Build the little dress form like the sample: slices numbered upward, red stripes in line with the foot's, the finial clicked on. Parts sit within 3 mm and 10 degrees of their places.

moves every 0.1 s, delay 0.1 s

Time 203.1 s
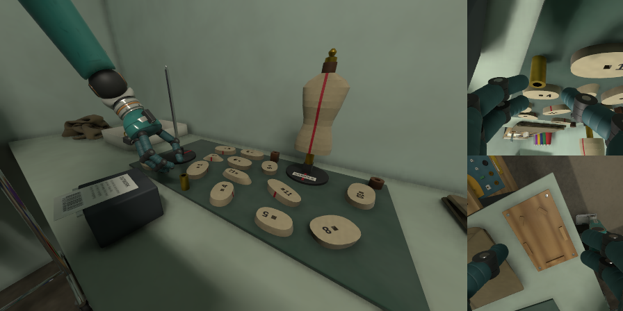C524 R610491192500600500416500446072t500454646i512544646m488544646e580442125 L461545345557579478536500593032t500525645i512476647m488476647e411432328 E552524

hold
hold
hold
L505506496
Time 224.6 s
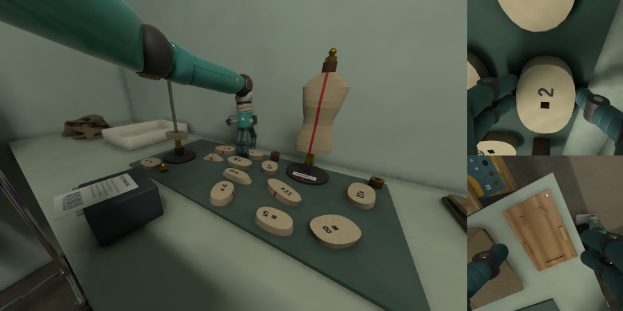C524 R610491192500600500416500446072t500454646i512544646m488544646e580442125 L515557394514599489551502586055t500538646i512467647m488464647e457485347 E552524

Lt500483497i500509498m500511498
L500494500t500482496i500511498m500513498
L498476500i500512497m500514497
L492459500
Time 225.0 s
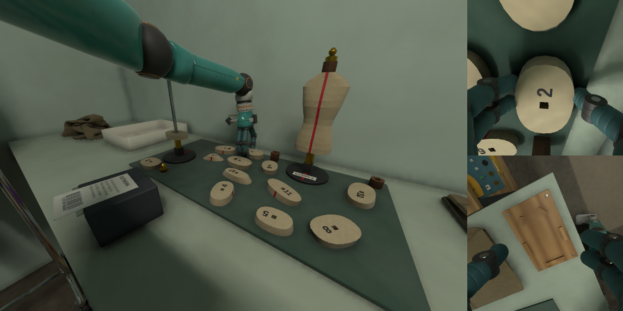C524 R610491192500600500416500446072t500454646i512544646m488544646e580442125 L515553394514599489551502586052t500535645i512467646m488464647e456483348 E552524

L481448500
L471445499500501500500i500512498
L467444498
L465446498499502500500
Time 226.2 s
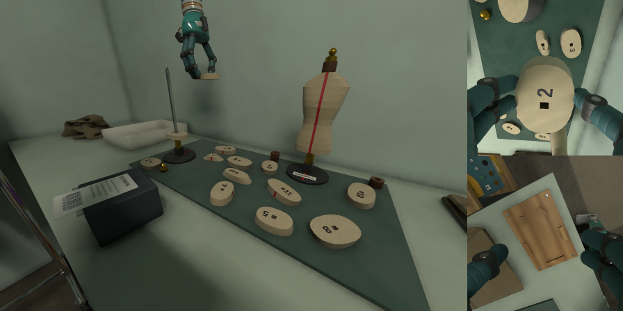C524 R610491192500600500416500446072t500454646i512544646m488544646e580442125 L472485393513599489557501582052t500535645i512467646m488465647e422451342 E552524

L447472498500502500500
L446487498
L454497498500501500500
L469503499
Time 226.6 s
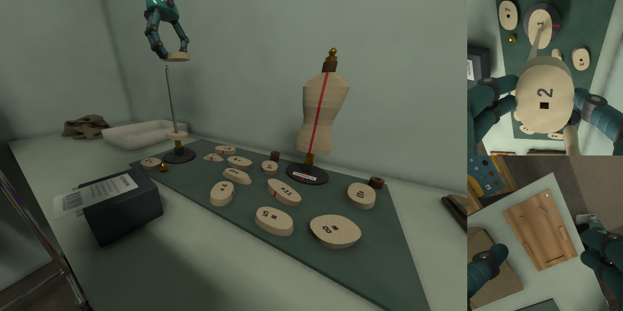C524 R610491192500600500416500446072t500454646i512544646m488544646e580442125 L451477392513598489559501581052t500535645i512467646m488465647e412446336 E552524

L486503500
L497501500
hold
hold
L500505500499501501500
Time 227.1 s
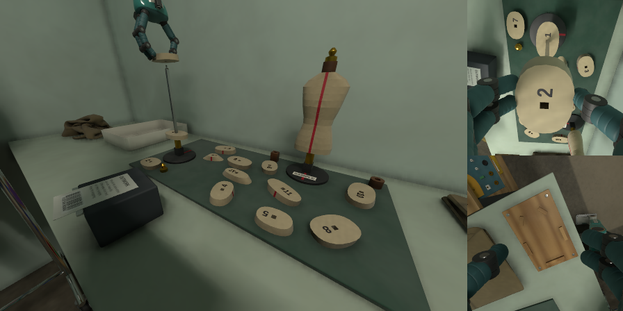C524 R610491192500600500416500446072t500454646i512544646m488544646e580442125 L447478392513598489559501581052t500535645i512467646m488465647e410445334 E552524

L501510501499502501500
L501511501499502500500
L500510500
L500510500
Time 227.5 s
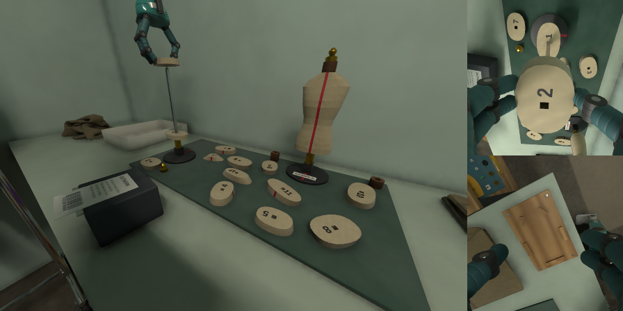C524 R610491192500600500416500446072t500454646i512544646m488544646e580442125 L447482392512598487561503579052t500535645i512467646m488465647e410445334 E552524

L500513500
L500521501497500500500
L499529501495500499500
L499535502494500499500
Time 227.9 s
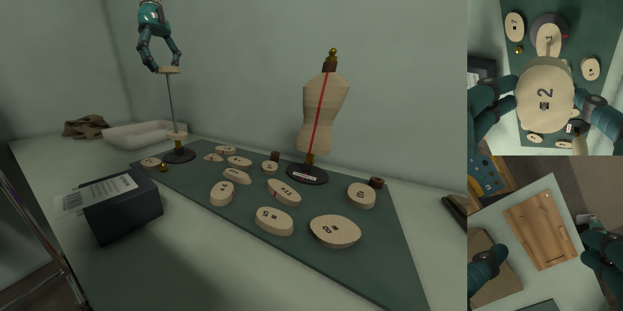C524 R610491192500600500416500446072t500454646i512544646m488544646e580442125 L447489393512598484561505579052t500535645i512467646m488465647e410447335 E552524

L499536502495500499500
L500539501497500499500
L499541500498500500500
L499544500499500500500
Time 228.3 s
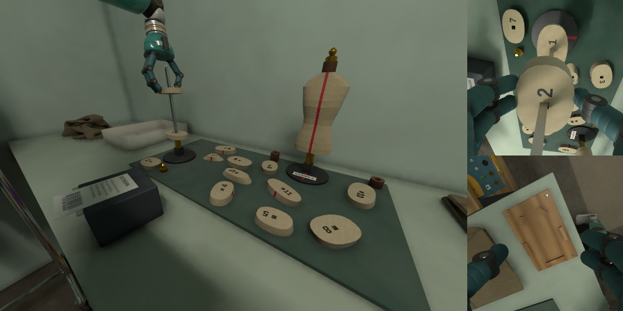C524 R610491192500600500416500446072t500454646i512544646m488544646e580442125 L447505393514597478561509579052t500535645i512467646m488465647e411450337 E552524

L500545500
L500545500
L500542500
L500534500
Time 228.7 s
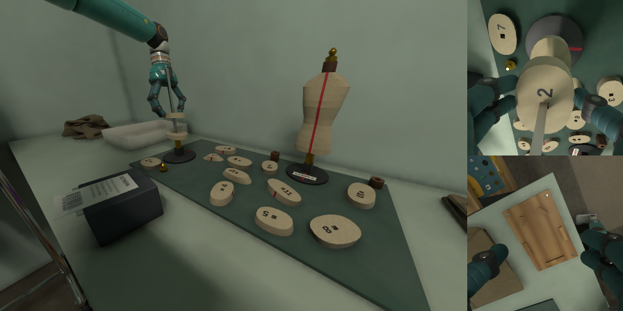C524 R610491192500600500416500446072t500454646i512544646m488544646e580442125 L447524393514596477561510579052t500535645i512467646m488465647e411455338 E552524

L500523499t500488498i500509499m500510499
L500510500t500496500i500503500m500504500
L500503500t500501500i500499500m500499500
Lt500502500i500498500m500498500
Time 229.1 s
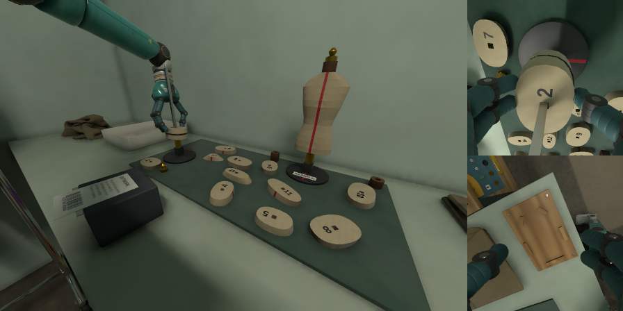C524 R610491192500600500416500446072t500454646i512544646m488544646e580442125 L447533393514596478561510579053t500536646i512466647m488464647e412457339 E552524

Lt500503500i500497500m500497500
Lt500504500i500496500m500496500
Lt500510500i500490500m500491500
hold
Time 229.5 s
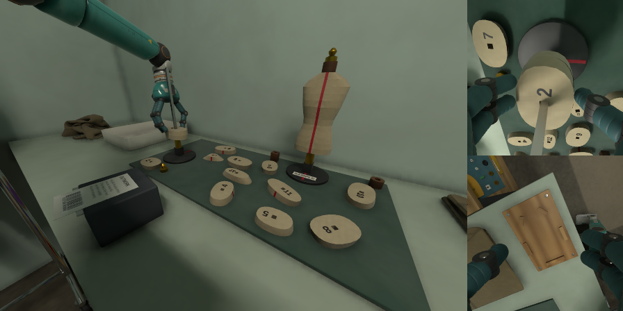C524 R610491192500600500416500446072t500454646i512544646m488544646e580442125 L447533393514596478561510579060t500539646i512463647m488461647e412457339 E552524

Lt500506500m500495500
hold
hold
Li500499500
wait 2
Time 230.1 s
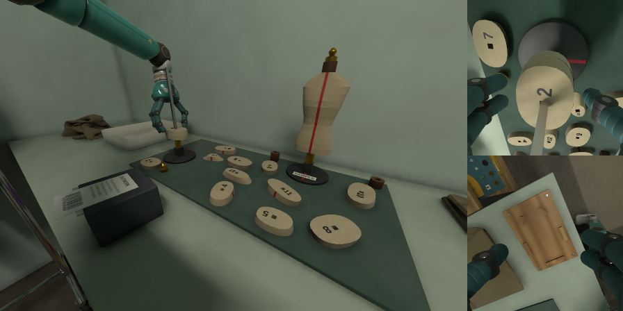C524 R610491192500600500416500446072t500454646i512544646m488544646e580442125 L447533393514596478561510579075t500547646i512455647m488455647e412457339 E552524

L491485507
L484472514500502500500t500496500i500504500m500504500
L487473517501510500500t500498500i500502500m500502500
L496485515501520500500t500492500i500506500m500506500e519508511
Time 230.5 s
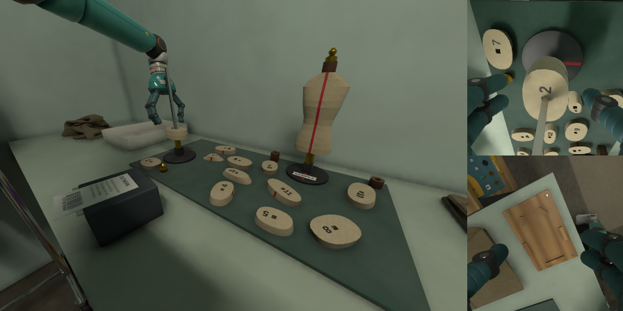C524 R610491192500600500416500446072t500454646i512544646m488544646e580442125 L442524398513597477566509575071t500545646i512457647m488457647e414458340 E552524

L509494511501527500500t500499500i500501500m500501500
L519500505501529500500t500493499i500506499m500506499
L523504501501530500500t500501500i500501500m500500499
L523503501501531500500
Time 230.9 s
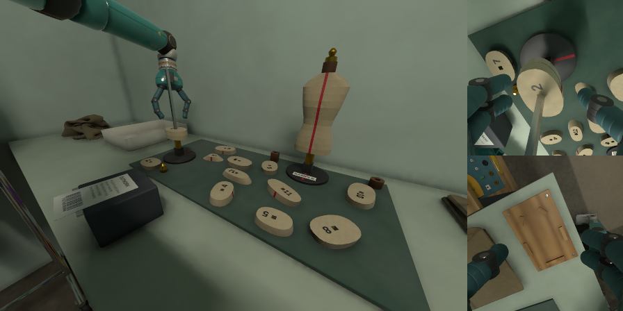C524 R610491192500600500416500446072t500454646i512544646m488544646e580442125 L448524400503597476590508542062t500540645i512461646m488461646e422461344 E552524

L523504502501530500500i500498500m500498500
L523505502501530500500i500499500
L523506501501530499500
L523507501500530499500
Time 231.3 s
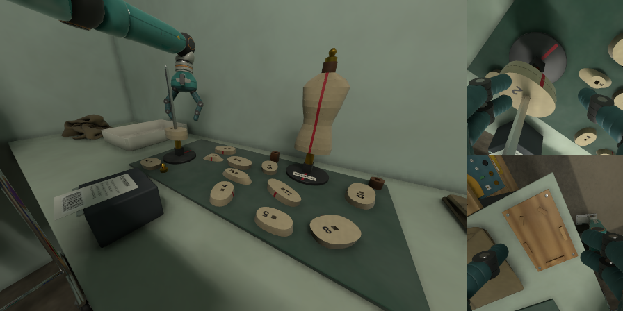C524 R610491192500600500416500446072t500454646i512544646m488544646e580442125 L457526401493597478600507498066t500542646i512459646m488459646e429464346 E552524

L523507501500530499500
L523508501500530499500
L523508501501531498500
L523510501500530498500
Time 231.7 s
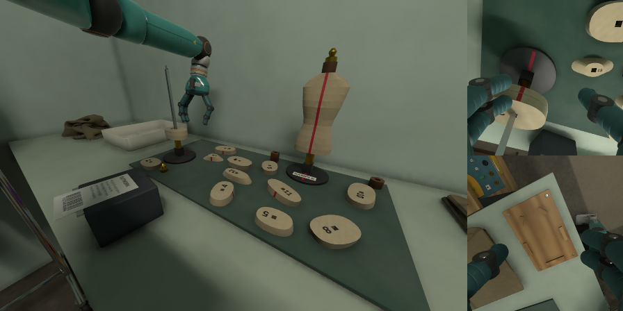C524 R610491192500600500416500446072t500454646i512544646m488544646e580442125 L467529401486598484589506454066t500542646i512459646m488459646e436467348 E552524

L522510501500530499500
L523511501500530499500
L522512501500530499500
L522513501500530499500
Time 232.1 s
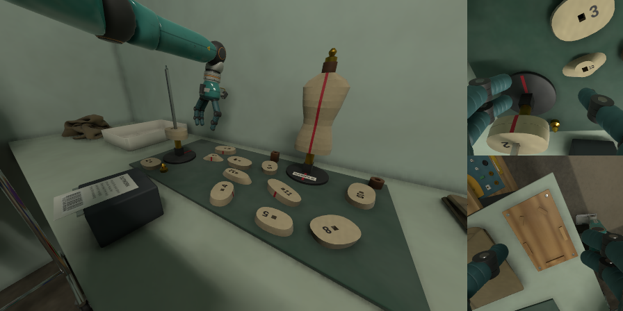C524 R610491192500600500416500446072t500454646i512544646m488544646e580442125 L477534402481598491560504420066t500542646i512459646m488459646e442469349 E552524

L522513500500530499500
L522514501499530499500
L522515501499530499500
L522516501499530498500
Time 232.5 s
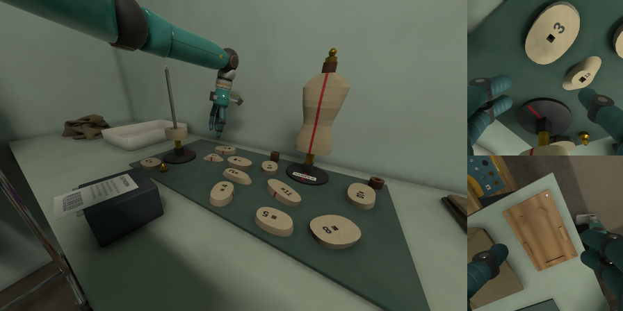C524 R610491192500600500416500446072t500454646i512544646m488544646e580442125 L486540402481598499520503402066t500542646i512459646m488459646e447473349 E552524

L522516501499530499500
L521516501499529499500
L518513501499524499500
L512509501500517499500
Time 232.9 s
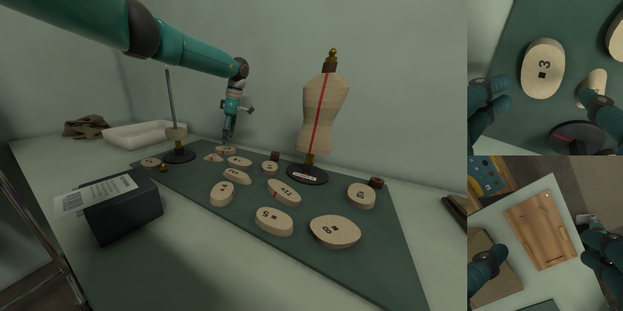C524 R610491192500600500416500446072t500454646i512544646m488544646e580442125 L495546403483598505482502402066t500542646i512459646m488459646e451475349 E552524

L506505500500509500500
L501502500500503500500
hold
hold
L498508500
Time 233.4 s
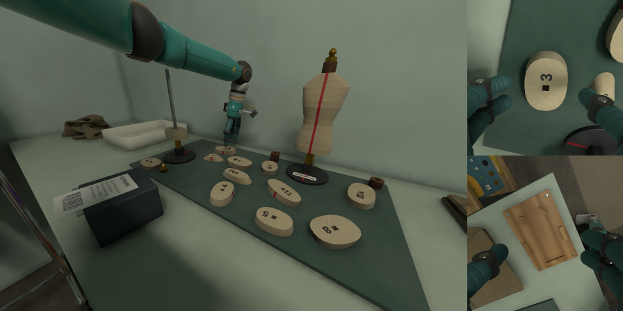C524 R610491192500600500416500446072t500454646i512544646m488544646e580442125 L497548403484598507471502404066t500542646i512459646m488459646e453477348 E552524

L496516499
L496519499
L498516500
L498514501
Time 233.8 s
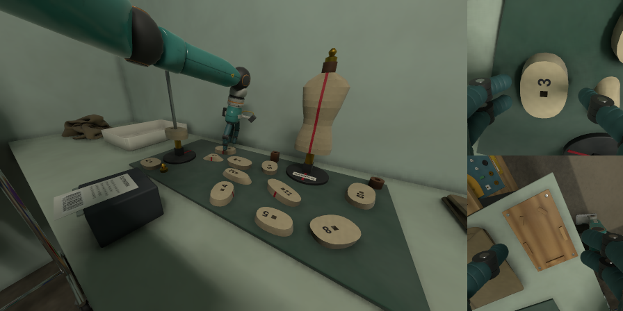C524 R610491192500600500416500446072t500454646i512544646m488544646e580442125 L496553403484598507471502404066t500542646i512459646m488459646e452479348 E552524

L499511501t500496499i500504500m500504500
L499506500t500495499i500505500m500505500
Lt500495500i500505500
Lt500495500i500505500m500505500
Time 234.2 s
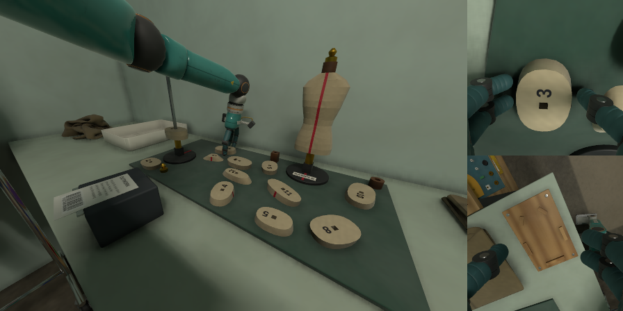C524 R610491192500600500416500446072t500454646i512544646m488544646e580442125 L495557403484598507471502404060t500539645i512461646m488462646e453481348 E552524

Lt500495500i500505500m500505500
Lt500495500i500505500
L500501500t500501500i500505500m500500501
Lt500501500i500505500m500499500
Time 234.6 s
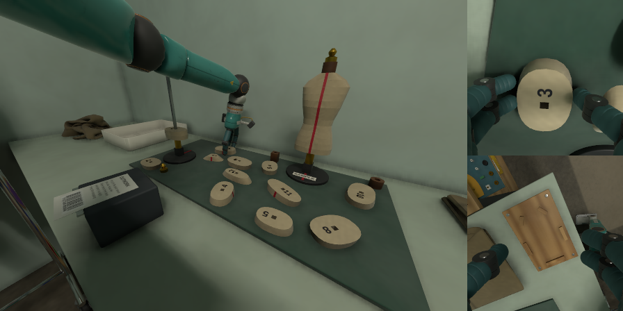C524 R610491192500600500416500446072t500454646i512544646m488544646e580442125 L495557403484598507471502404053t500535645i512464647m488465646e453481348 E552524

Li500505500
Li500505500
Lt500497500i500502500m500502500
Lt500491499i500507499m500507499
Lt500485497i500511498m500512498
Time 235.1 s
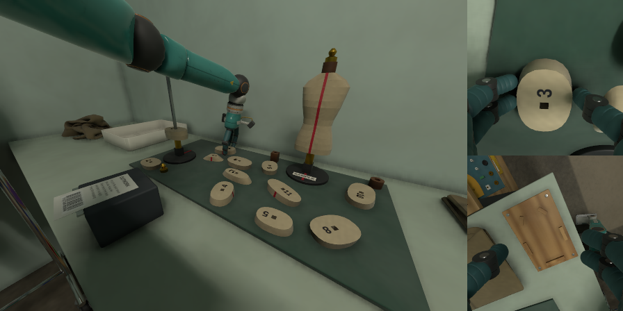C524 R610491192500600500416500446072t500454646i512544646m488544646e580442125 L495557403484598507471502404052t500534645i512465647m488464647e453481348 E552524

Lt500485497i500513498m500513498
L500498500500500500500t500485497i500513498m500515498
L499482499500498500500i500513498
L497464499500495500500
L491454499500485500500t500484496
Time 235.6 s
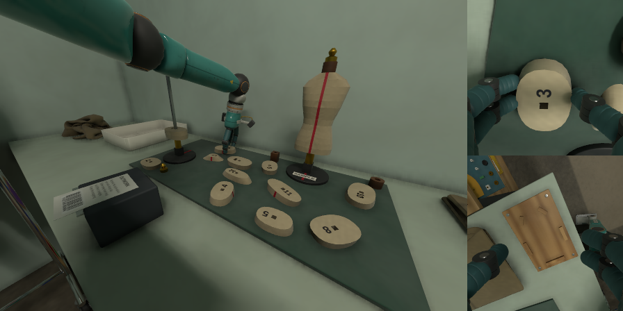C524 R610491192500600500416500446072t500454646i512544646m488544646e580442125 L495552403484598507473502404043t500530645i512470646m488469646e450477348 E552524

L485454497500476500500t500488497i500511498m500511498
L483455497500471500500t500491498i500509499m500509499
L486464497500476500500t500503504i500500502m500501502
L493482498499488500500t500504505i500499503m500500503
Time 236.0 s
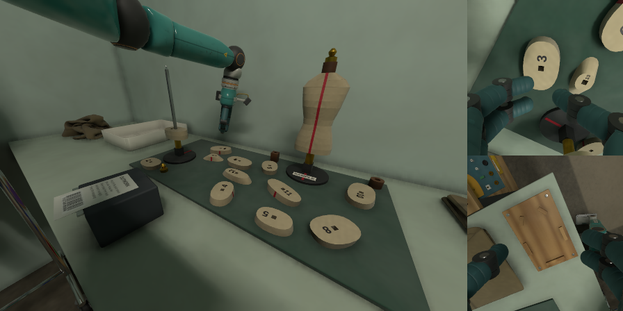C524 R610491192500600500416500446072t500454646i512544646m488544646e580442125 L489533402483599501507503400012t500513641i512484644m488484644e445469349 E552524

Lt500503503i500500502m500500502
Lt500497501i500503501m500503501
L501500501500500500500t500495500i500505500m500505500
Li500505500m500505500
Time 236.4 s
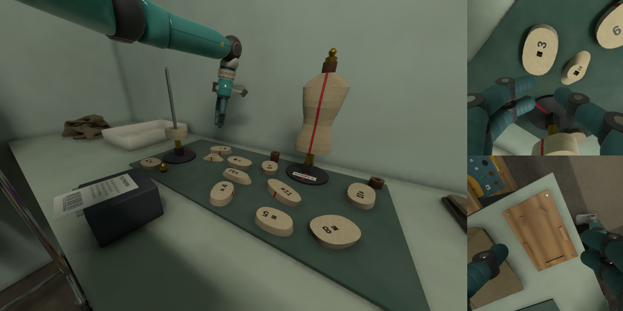C524 R610491192500600500416500446072t500454646i512544646m488544646e580442125 L488530401483599499513502401015t500516645i512484646m488484647e445468349 E552524

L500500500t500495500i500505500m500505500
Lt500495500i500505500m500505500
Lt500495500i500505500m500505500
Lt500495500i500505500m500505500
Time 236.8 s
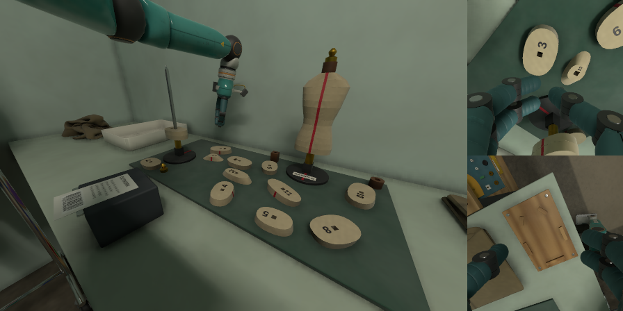C524 R610491192500600500416500446072t500454646i512544646m488544646e580442125 L488530401483599499513502401004t500510645i512489647m488489647e445468349 E552524

L500501500t500508500i500494500m500494500
L502505501500502500500t500517500i500484500m500484500
L503509501500503500500t500525500i500476500m500476500
L503511501500504500500t500527500i500473500m500472500
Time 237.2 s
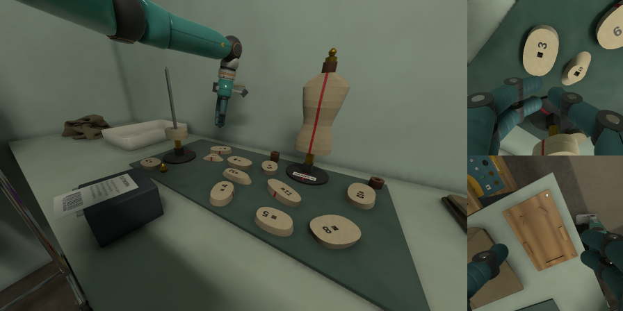C524 R610491192500600500416500446072t500454646i512544646m488544646e580442125 L488532402483599500511502401018t500518646i512483647m488483647e446469349 E552524

L503512502500504500500i500480500
L504513502500505500500
L505515502500505500500
L505515502500505500500t500502500
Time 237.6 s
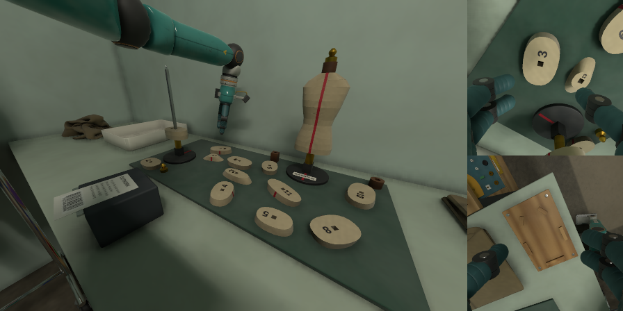C524 R610491192500600500416500446072t500454646i512544646m488544646e580442125 L490537402483599501505502400063t500541646i512460647m488460647e448472349 E552524

L505516502500506500500
L504515502500505500500
L504513502500504500500
L503510501500504500500
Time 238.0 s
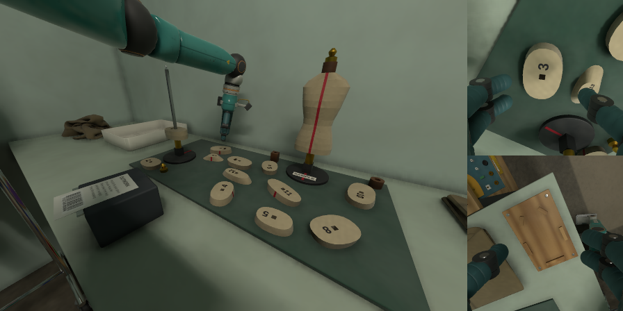C524 R610491192500600500416500446072t500454646i512544646m488544646e580442125 L492544403483599502497501400065t500542646i512459647m488459647e451475349 E552524

L502508501500503500500
L502507501501503500500
L502506501
L501503500500501500500
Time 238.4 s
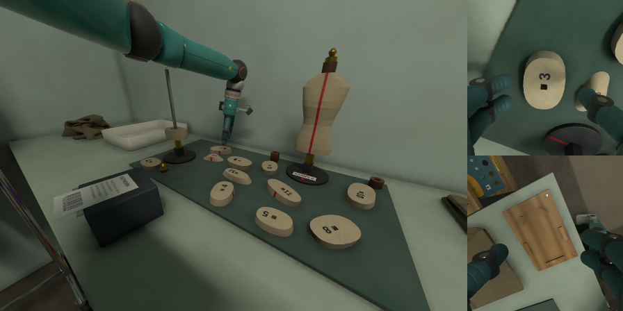C524 R610491192500600500416500446072t500454646i512544646m488544646e580442125 L493547404483598503493502400066t500542646i512459647m488459647e452477349 E552524

hold
L500500500
hold
L499502501
L497509501
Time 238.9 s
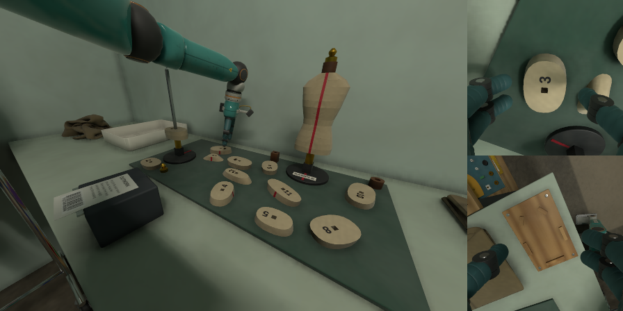C524 R610491192500600500416500446072t500454646i512544646m488544646e580442125 L493548404483598503492502400066t500542646i512459647m488459647e452477348 E552524

L495516500
L495518500500501500500
L496516500
L497513500
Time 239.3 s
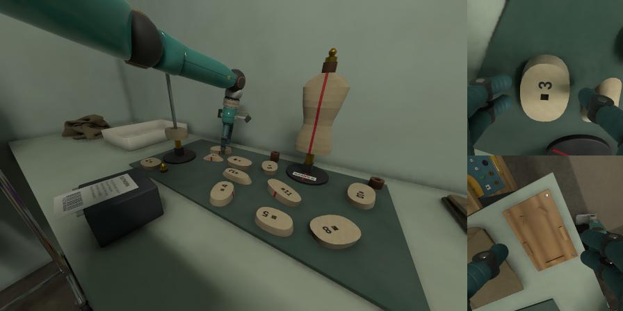C524 R610491192500600500416500446072t500454646i512544646m488544646e580442125 L491555404483598503491502400066t500542646i512459647m488459647e452480348 E552524

L498510500t500495500i500505500m500505500
L499506500
Lt500495500i500505500m500505500
Lt500495500i500505500m500505500
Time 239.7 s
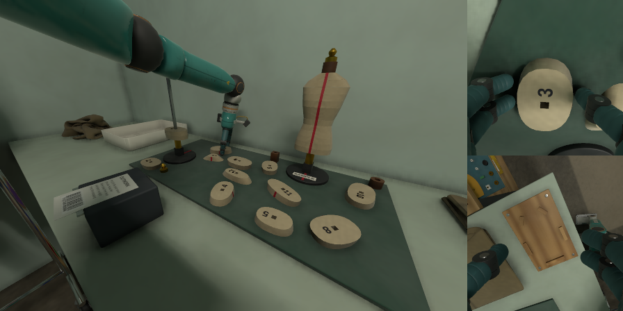C524 R610491192500600500416500446072t500454646i512544646m488544646e580442125 L491557404483598503491502400058t500538646i512461647m488463647e452482348 E552524

Lt500495500m500505500
Lt500495500m500505500
Lt500500499i500505500m500501500
Lt500501500
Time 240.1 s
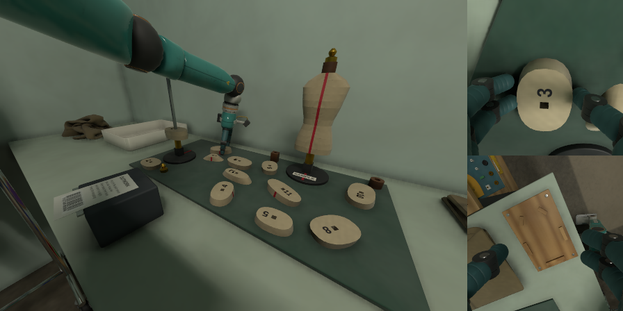C524 R610491192500600500416500446072t500454646i512544646m488544646e580442125 L491557404483598504491502400056t500537646i512462647m488465647e452482348 E552524

Li500505500
hold
Li500505500
Li500505500
hold
Li500505500
Lt500498499i500502499m500502499
Lt500491498i500506499m500507499
Lt500485497i500511498m500511498
Lt500484496i500512498m500513497
L500495500t500485497i500511499m500516497
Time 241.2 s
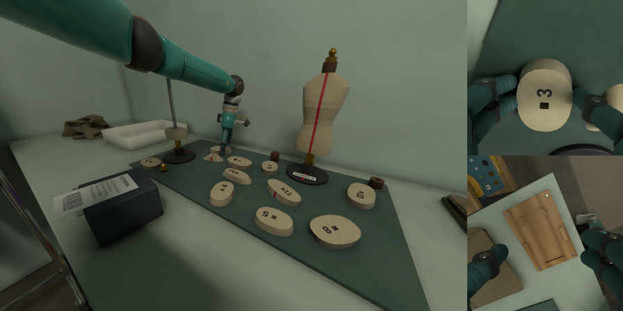C524 R610491192500600500416500446072t500454646i512544646m488544646e580442125 L491557404483598503491502400050t500533645i512467646m488465647e452482348 E552524

L498479500500497500500t500485497
L495463502500492500500
L488458503500483500500
L483460504500475500500
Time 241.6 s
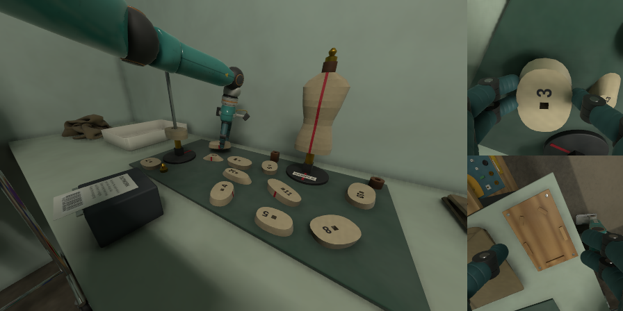C524 R610491192500600500416500446072t500454646i512544646m488544646e580442125 L489547404483598502500502400049t500533645i512468646m488466647e449475349 E552524

L480462505500470500500
L480464506500470500500
L481464505500470500500
L481464504500470500500
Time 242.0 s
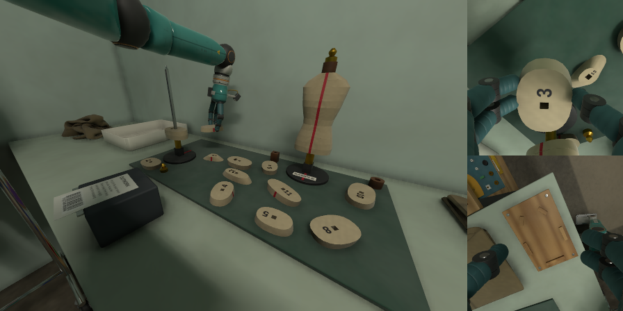C524 R610491192500600500416500446072t500454646i512544646m488544646e580442125 L481531406484599495542502409049t500533645i512468646m488466647e446469349 E552524

L482464503500470501500
L483465503500470501500
L484465502500471500500
L484466502500471500500
